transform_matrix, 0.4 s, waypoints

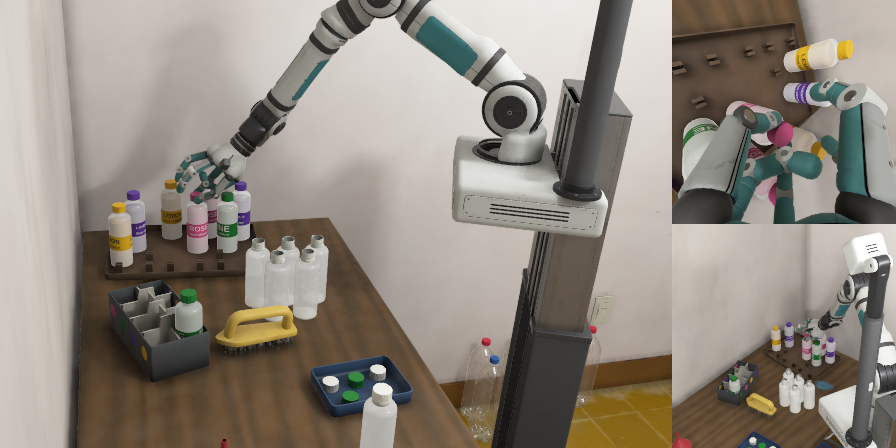R 760 -52 152, 61 26 -74, 58 -79 20, 49, tips 0 -18 147, 55 -17 147, 34 46 146, -12 19 148, 20 7 93. Base. Camera 226 1565 854, 11 -90 -41, -99 -15 6
matrix: 0.534 0.580 0.615 0.760 0.557 -0.789 0.261 -0.052 0.636 0.203 -0.744 0.152; gripper: 0.049; thumb: 0.000 -0.018 0.147; index: 0.055 -0.017 0.147; middle: 0.034 0.046 0.146; ring: -0.012 0.019 0.148; little: 0.020 0.007 0.093
base: 0.000 0.000 0.000

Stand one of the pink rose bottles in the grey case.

matrix: 0.538 0.573 0.618 0.759 0.552 -0.794 0.256 -0.052 0.637 0.204 -0.743 0.174; gripper: 0.035; thumb: 0.000 -0.010 0.143; index: 0.055 -0.018 0.147; middle: 0.033 0.046 0.146; ring: -0.006 0.005 0.141
base: -0.001 -0.001 0.000
